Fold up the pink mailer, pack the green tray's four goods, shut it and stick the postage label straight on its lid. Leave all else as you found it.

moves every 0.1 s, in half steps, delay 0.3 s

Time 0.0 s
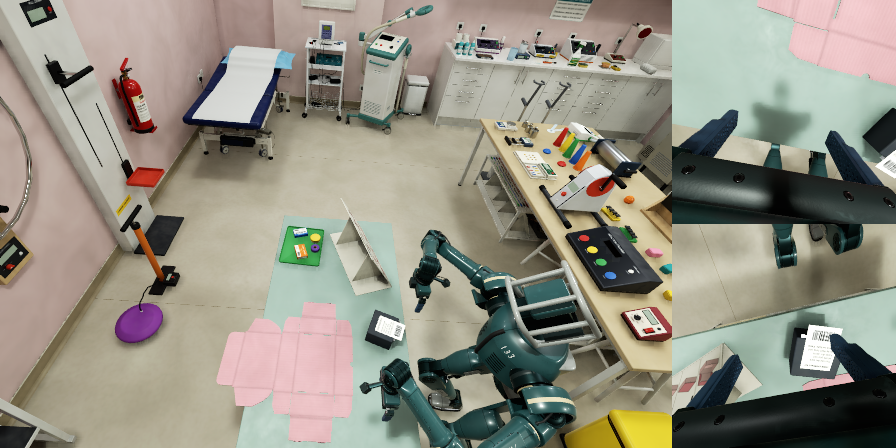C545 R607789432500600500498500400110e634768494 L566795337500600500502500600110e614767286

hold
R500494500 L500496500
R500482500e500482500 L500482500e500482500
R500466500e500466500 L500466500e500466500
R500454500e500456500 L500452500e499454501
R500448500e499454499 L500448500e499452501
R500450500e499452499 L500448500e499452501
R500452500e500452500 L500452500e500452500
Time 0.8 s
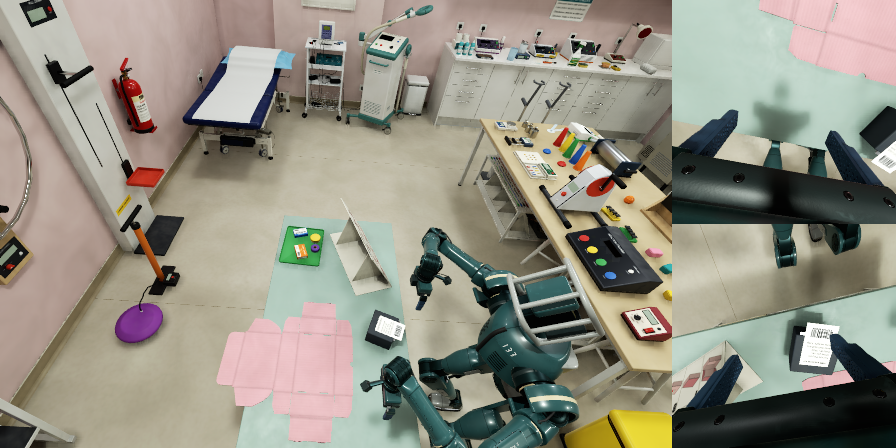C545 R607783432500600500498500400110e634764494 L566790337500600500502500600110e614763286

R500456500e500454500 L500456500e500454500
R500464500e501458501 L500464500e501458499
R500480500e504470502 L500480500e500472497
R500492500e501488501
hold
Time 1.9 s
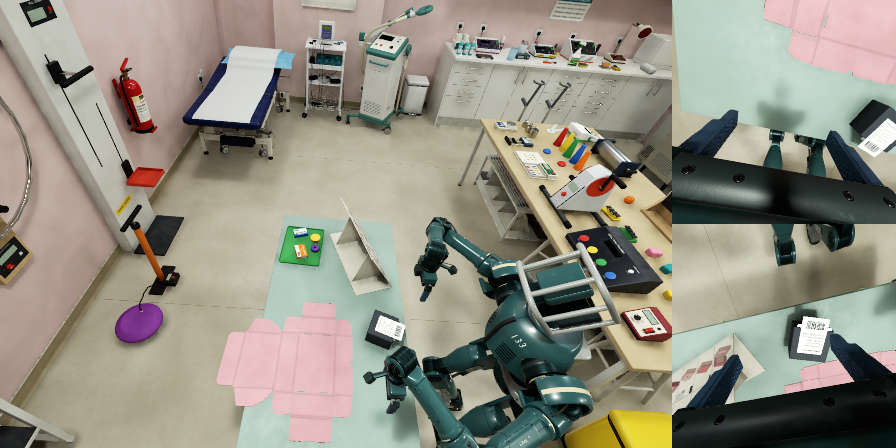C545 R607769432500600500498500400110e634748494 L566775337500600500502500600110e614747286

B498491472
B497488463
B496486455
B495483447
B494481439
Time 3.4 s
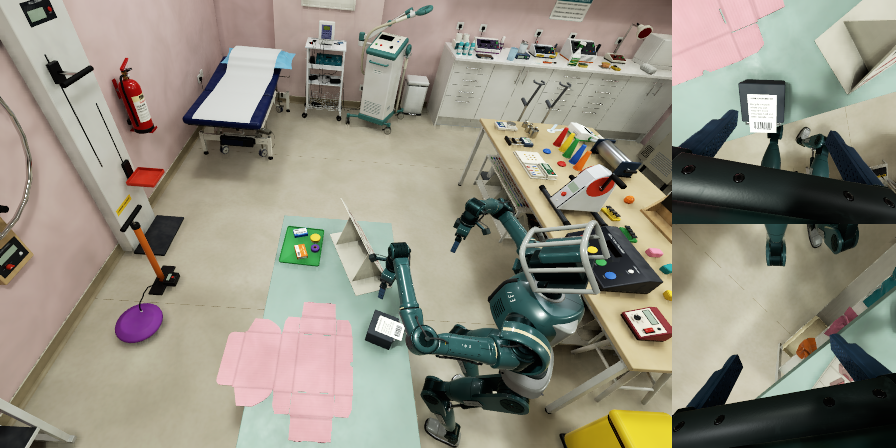C545 R665769496500600500443500418110e716748533 L578775440500600500556500583110e591747366

B494478430
B495480436
B495482443
B495484450
B496486457
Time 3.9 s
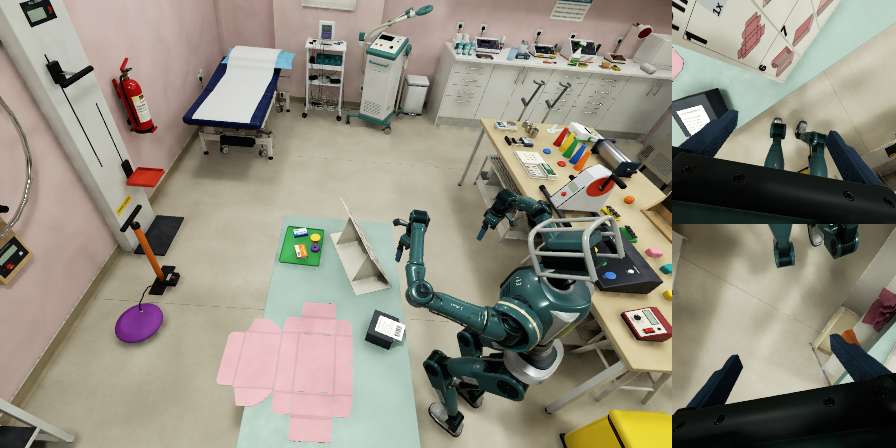C545 R704769513500600500423500437110e764748533 L605775482500600500577500564110e596746409

B497489465
B498492475
B499495485
hold
B504499498
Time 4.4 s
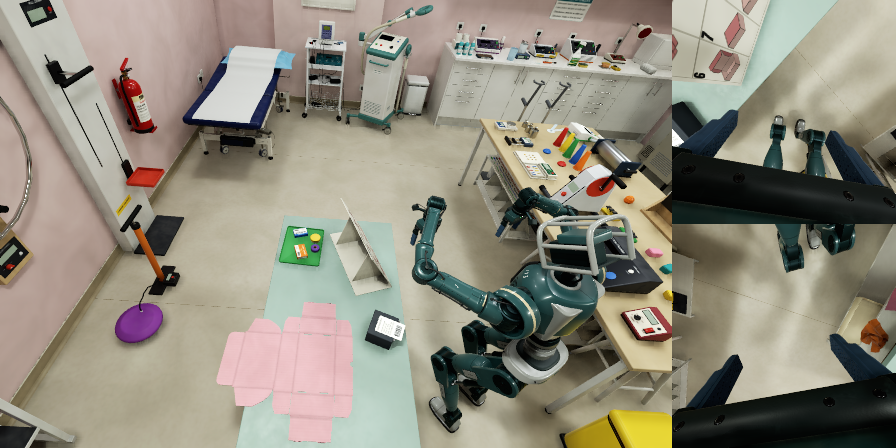C545 R728769517500600500413500450110e793748527 L625775503500600500586500550110e606746434

B510498496
B517496493
B523495490
B529493487
B535492484
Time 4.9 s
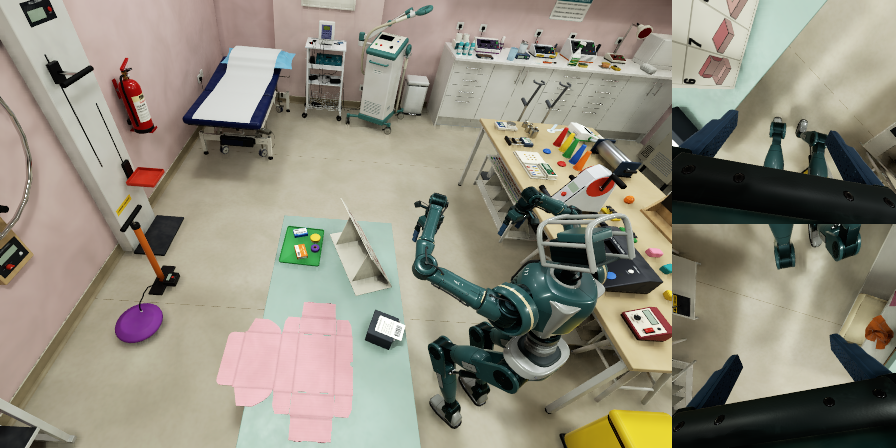C545 R730769520500600500412500452110e797748527 L627775508500600500588500548110e607746440

B540490483
B546489480
B550487478
B554486476
B559485474
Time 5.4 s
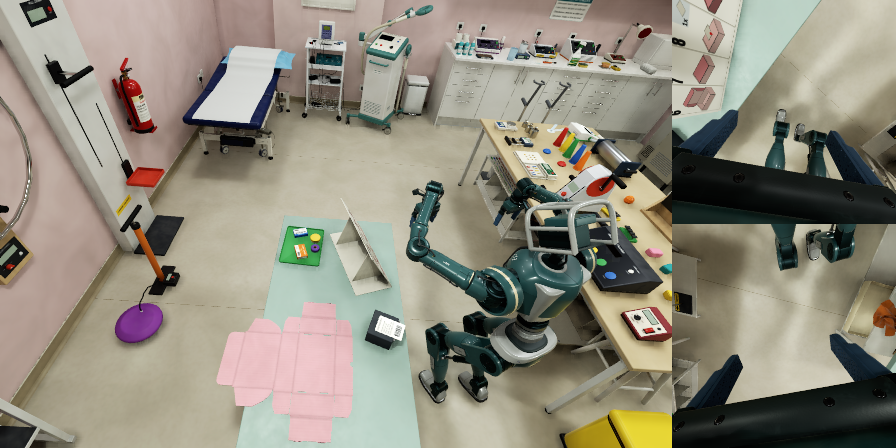C545 R731769537500600500410500457110e799748539 L628775531500600500590500543110e604747462

B563485472
B566484471
B568483471
B570482470
B570482469
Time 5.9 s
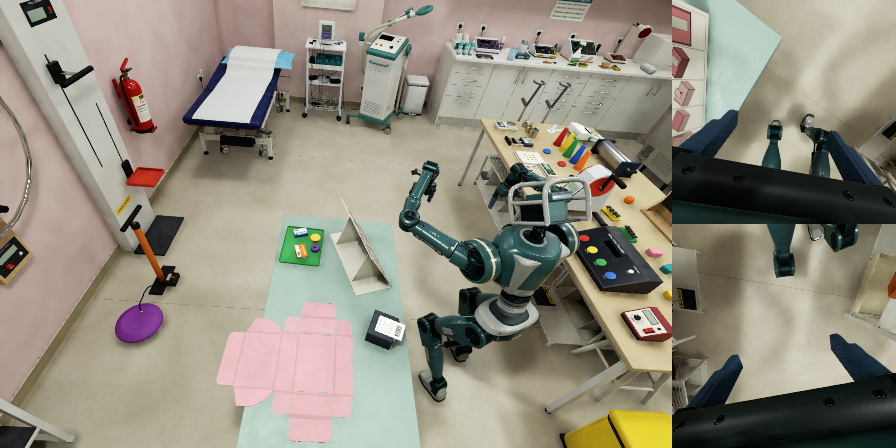C545 R736769568500600500406500466110e803748563 L632775572500600500594500535110e602746503

B571482468
B572482468
B572482468
B571482469
B570482470
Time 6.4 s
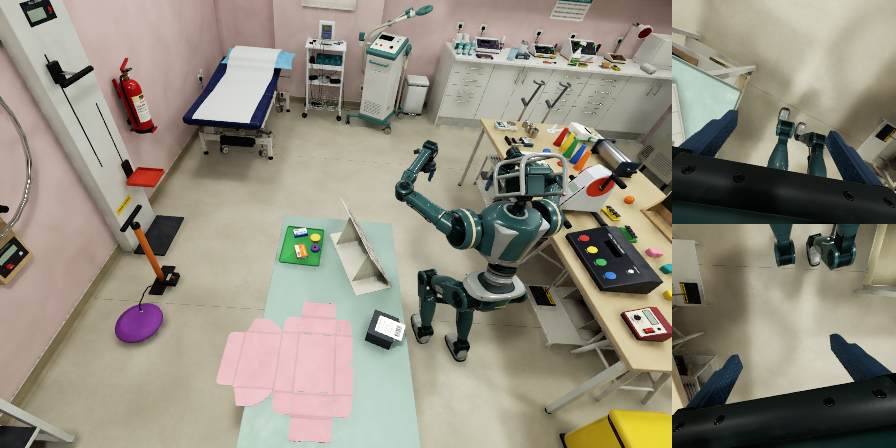C545 R745769604500600500403500477110e811748591 L643775619500600500597500524110e605746555

B568483471
B564484472
B561485473
B557486474
B553487476
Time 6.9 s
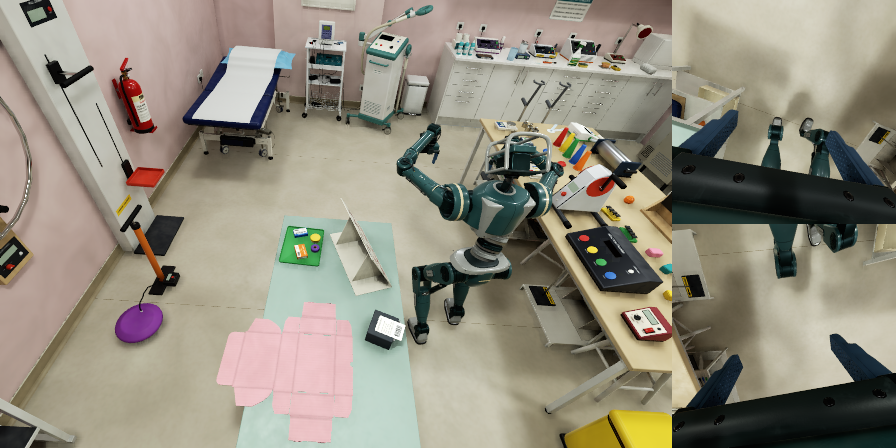C545 R758769639500600500401500488110e822748618 L658775666500600500599500512110e613746606

B548488479
B543490481
B538491483
B532492486
B527494489
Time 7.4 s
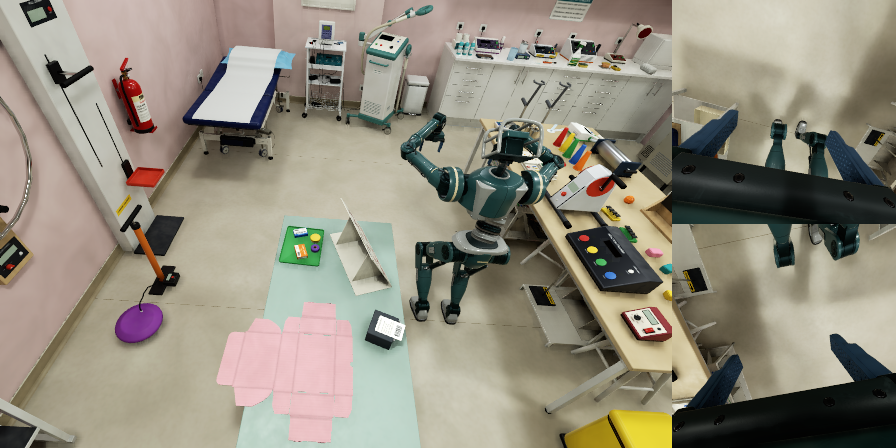C545 R771769664500600500400500497110e833748639 L674775700500600500600500504110e624746646

B521496491
B514497494
B507498497
B503499501
B505500506
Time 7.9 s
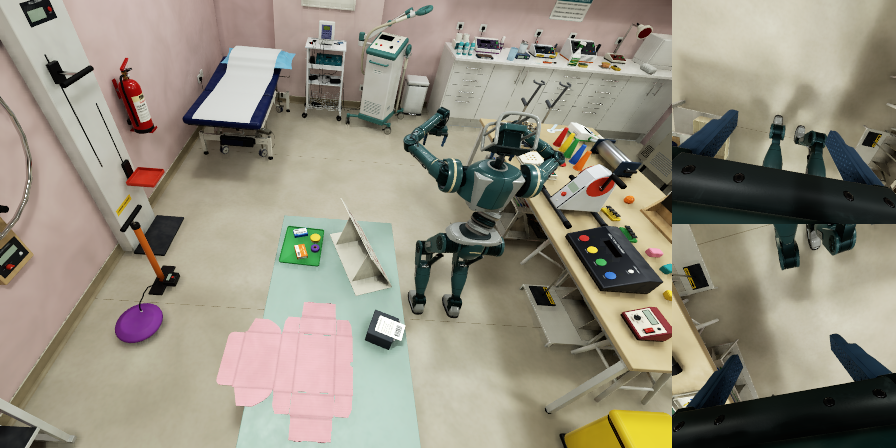C545 R778769677500600500400500501110e840748650 L683775717500600500600500499110e632746667

B510500513
B517501520
B522501527
B528501534
B533501540
